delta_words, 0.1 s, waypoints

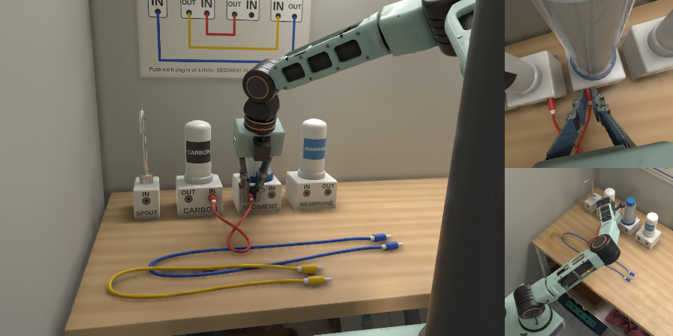R 4 321 921, -7 92 38, 98 -1 21, 14. Camera 382, 1 27 96, 100 -2 0

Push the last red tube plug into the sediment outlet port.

R near 1 tipaway 1 open 21
